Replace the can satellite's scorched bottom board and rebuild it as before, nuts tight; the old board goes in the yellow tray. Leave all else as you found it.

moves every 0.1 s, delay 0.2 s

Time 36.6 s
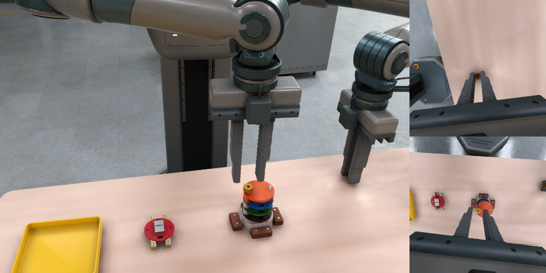C533 R520609383500600500600500508028e441536416 L577634414500600500518500402016e643559467

hold
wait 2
R499505501 L499499501500500500514
R500512500 L499498501
R500517500 L499493500
R500516500 L499485500
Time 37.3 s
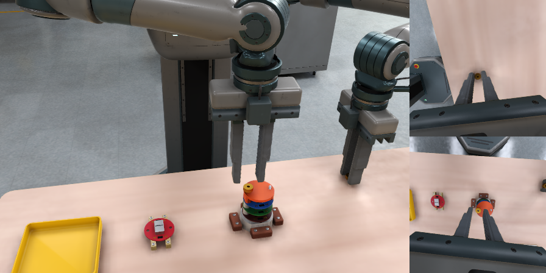C533 R520609383500600500600500508028e441536416 L577634414500600500518500402030e643559467

R500511501 L499470500
L499456501
L499445501
L499443502
L499451501
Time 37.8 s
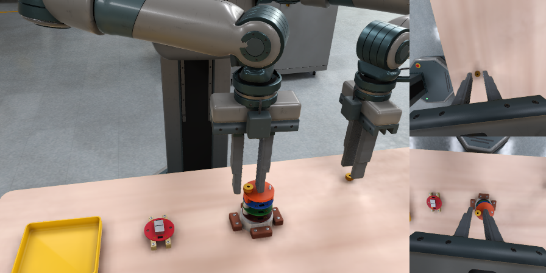C533 R520615383500600500600500508028e441539415 L577627413500600500518500402030e643556467

L499464501e498483499
L499479501e498488499
L500489501
hold
hold
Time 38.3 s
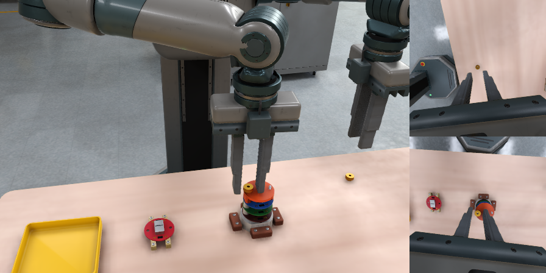C533 R520615383500600500600500508028e442539415 L577610413500600500518500402030e643548467

hold
hold
R498499500500478500471
R498499500500455500500
R498499500500436500500
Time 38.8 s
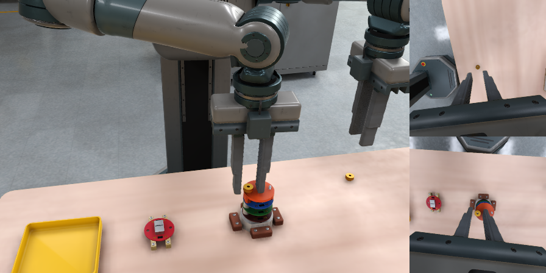C533 R520615383500600500600500509028e442540415 L578609414500600500518500402030e643547467

R499499501500428500500
R499499500500425500500
R499499500500424500500
R499499500500424500500
R499499501500424500500
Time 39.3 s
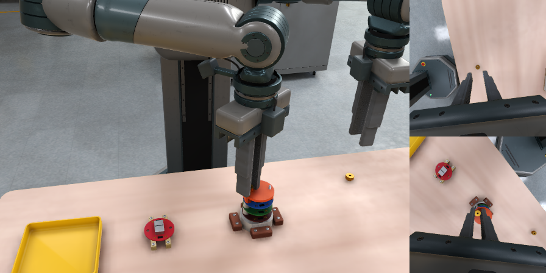C533 R520615383500600500560500580015e441542414 L578609414500600500518500402030e643547467

R499499501500424500500
R499499501500424500500
R499499501500424500500e502506499
R499499501500424500500
R499499501500424500500
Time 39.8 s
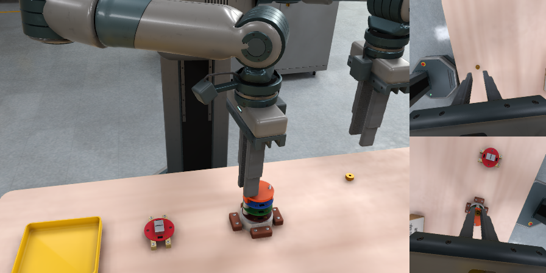C533 R520615382499600500463500593015e441545414 L578609413500600500518500402030e643547467

R499499501500424500500
R499499501500424500500
R499499501500424500500
R499499501500424500500
R499499501500424500500
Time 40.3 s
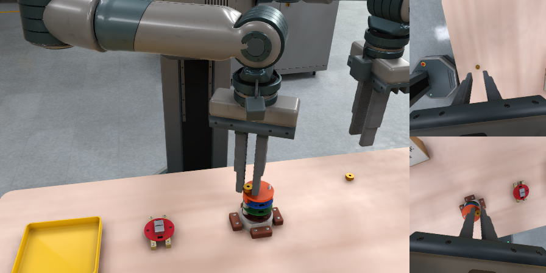C533 R520615382500600500402500518015e441547414 L578609413500600500518500402030e643547467

R499499501500424500500
R499499501500428500500
R499499501500447500500
R499499501500469500500
hold
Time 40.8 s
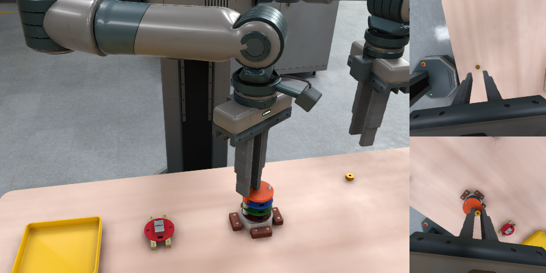C533 R520615382500600500432500427015e440549414 L578609414500600500518500402030e643547467

R499499501500495500500
hold
hold
hold
R499499501500523500510
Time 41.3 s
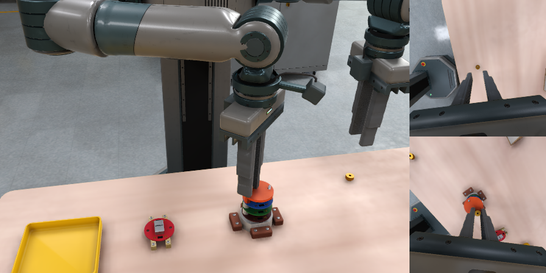C533 R520615382500600500446500416015e440550414 L578609414500600500518500402030e643547467

R499499501500545500500
R499499501500564500500e502494501
R499498501500572500500
R499498501500575500500
R499499501500576500500
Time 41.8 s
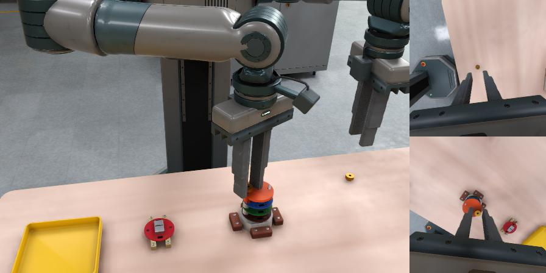C533 R520615382500600500415500447025e441549414 L578609413500600500518500402030e643547467

R499499501500576500500
R498499501500576500500
R499499501500576500500
R499499501500576500500
R499499501500576500500
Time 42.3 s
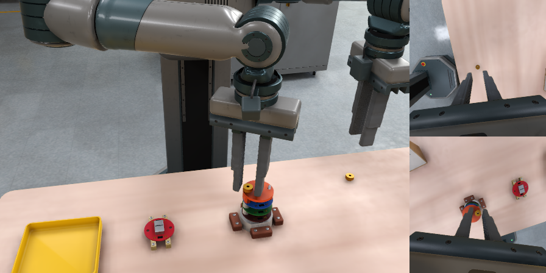C533 R520615382499600500410500544025e441547414 L578609413500600500518500402030e643547467

R499499501500576500500
R499499501499576500500
R499499501499576500500
R499499501499576500500e502494501
R499499501500576499500
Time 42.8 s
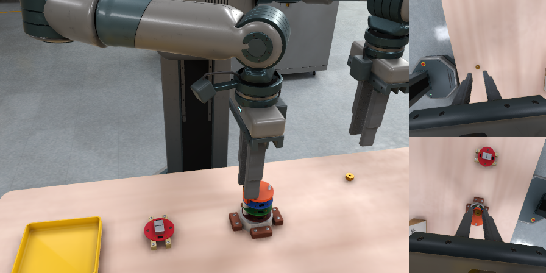C533 R520615382499600500490500600025e441545414 L578609413500600500518500402030e643547467

R499499501500576499500
R499499501500577500500
R499499501500577500500
R499499501500576500500e502491502
R499499501500576500500
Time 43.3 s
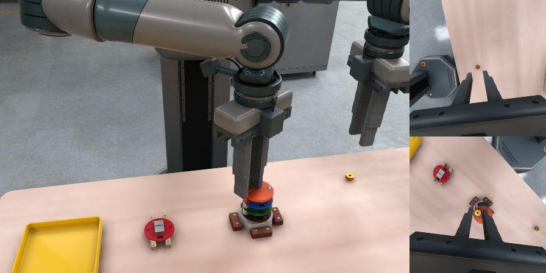C533 R520615382500600500580500560025e441542414 L578609413500600500518500402030e643547467

R499498501500576500500
R499498501500576500500
R499499501500576500500
R499499501500576500500
R499499501500576500500
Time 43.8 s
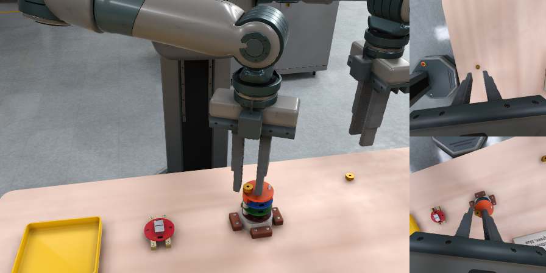C533 R520615382500600501593500464025e442539415 L578609414500600500518500402030e643547467

R499499501500576500500
R499499501500573500500
R499498501500554500500
hold
hold
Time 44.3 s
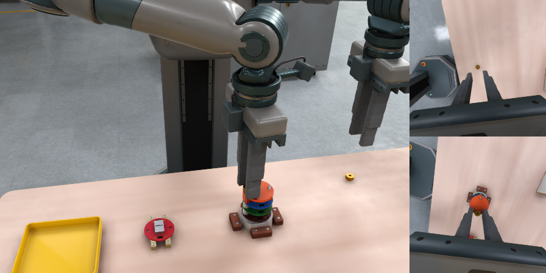C533 R520615382500600500520500402025e442535416 L578609414500600500518500402030e643547467

R498499501500505500500
hold
hold
hold
R499499502500477500474
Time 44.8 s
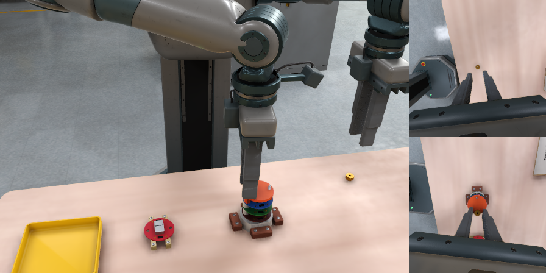C533 R520615382500600500501500400025e443533416 L578609413500600500518500402030e643547467

R499499502500454500500
R499500502500436500500
R499500502500428500500
R499500502500426500500
R499500502500424500500
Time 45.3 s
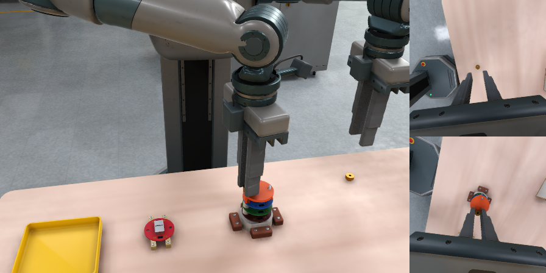C533 R520615382500600500545500410015e442535416 L578609413500600500518500402030e643547467

R499500501500424500500e502510498
R499500501500424500500
R499500501500424500500
R499500501500424500500
R499500501500424500500
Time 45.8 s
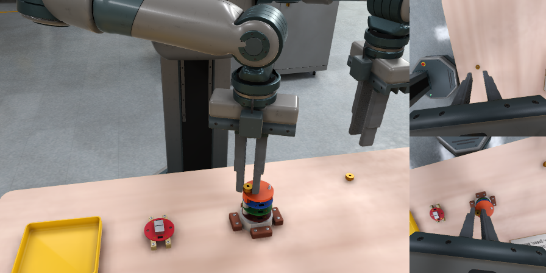C533 R520614383500600500600500490015e441539415 L578609414500600500518500402030e643547467

R499500501500424500500
R499500501500424500500
R499500501499424500500
R499500501499425500500
R499500501500425500500
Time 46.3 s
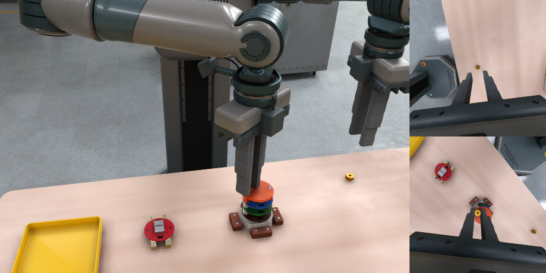C533 R520614383500600501561499579015e441542414 L578609414500600500518500402030e643547467

R499500501500424500500
R499500501500424500500
R499500501500424500500
R499500501500424500500
R499500501500424500500
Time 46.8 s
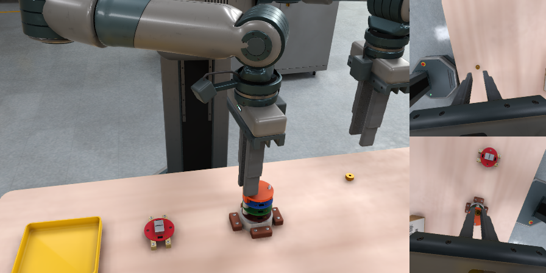C533 R520614383499600500465500594015e441545414 L578609413500600500518500402030e643547467

R499500501500424500500e501503500
R499500501500424499500
R499500501500424499500
R499500501500424500500
R500500501500424500500
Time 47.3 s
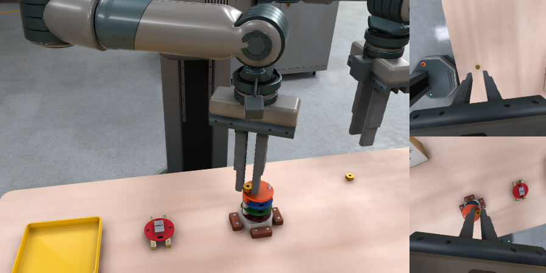C533 R520614383500600500402500520015e441547414 L578609414500600500518500402030e643547467

R500500501500424500500
R500500501500428500500
R499500502500447500500
R499500502500469500500
hold
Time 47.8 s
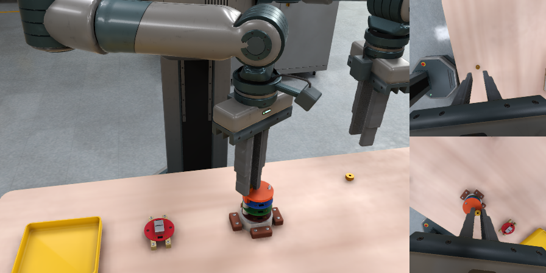C533 R520614382500600500430500429015e441549414 L578609414500600500518500402030e643547467

hold
hold
hold
R499500501500522500510
R499500501500545500500
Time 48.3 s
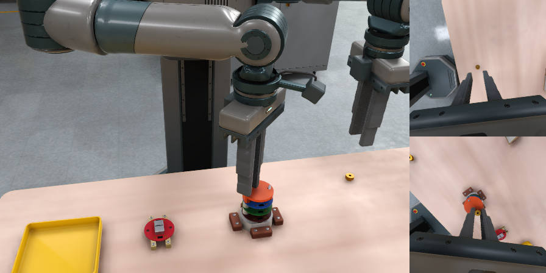C533 R520614383500600499444499417015e440549414 L578609414500600500518500402030e643547467

R499499501500564499500
R499498501500572499500
R499499501500574499500
R499499501500575500500e503494501
R499499501500575500500
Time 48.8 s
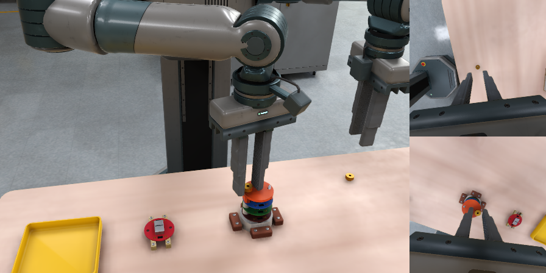C533 R520615383500600499406500467025e440549414 L578609414500600500518500402030e643547467

R500499501500576500500
R499499501500576500500
R499499501500576499500
R499498501500576499500
R499499501500576499500
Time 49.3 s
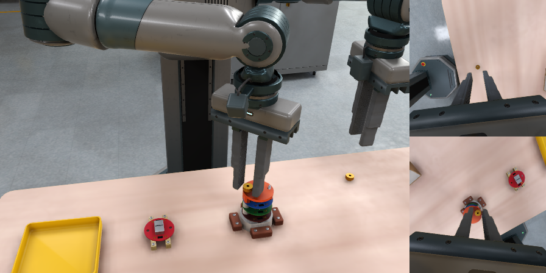C533 R520615383499600500422499562025e441546414 L578609414500600500518500402030e643547467

R499499501500576500500
R499499501500576500500
R499499501500575500500
R499499501500575500500
R499499501500575500500e504492501
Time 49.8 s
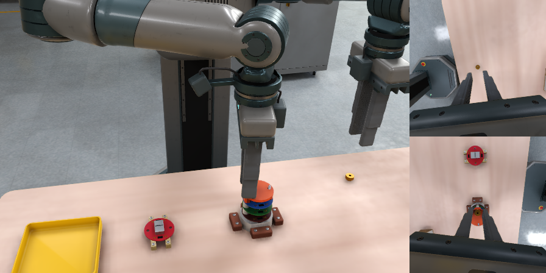C533 R520615383500600500512500599025e441545414 L578609414500600500518500402030e643547467

R499499501500576500500
R499498501500576500500
R499499501500576500500
R499499501500576500500
R499499501499576500500
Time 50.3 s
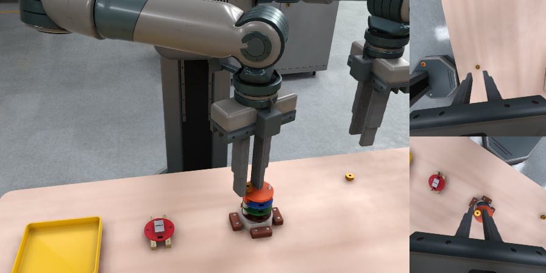C533 R520615383500600501590500543025e441541415 L578609414500600500518500402030e643547467

R499499501500576500500
R499499501500576500500
R499499501500576500500
R499499501500575500500
R499498501500575500500e505488503
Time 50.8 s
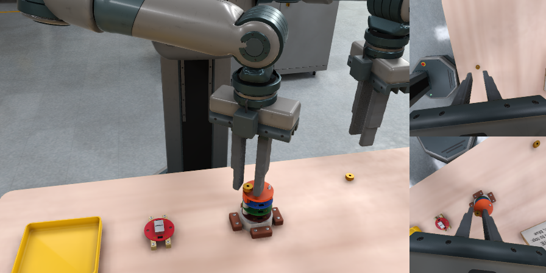C533 R520615383500600500584500446025e441538415 L578609414500600500518500402030e643547467

R499499501500572500500
R498499501500553500500
R499499501500532500500
hold
R499499501
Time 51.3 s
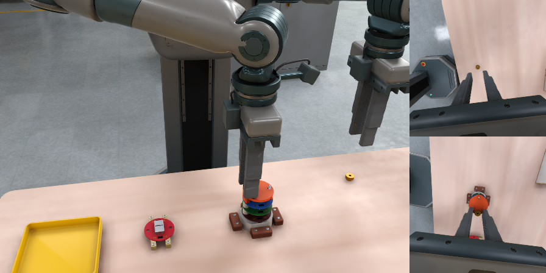C533 R520615383500600500510500400025e442534416 L578609414500600500518500402030e643547467

hold
hold
R499499501500477500474
R499499501500455500500
R498499501500436500500
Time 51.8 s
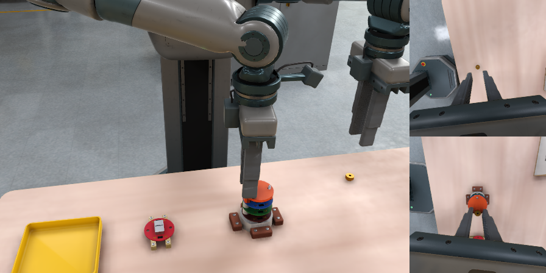C533 R520615383500600500503500400023e443533416 L578609413500600500518500402030e643547467

R498499501500428500500
R498499501500425500500
R499499501500425500500
R499499501500425500500
R499499501500424500500
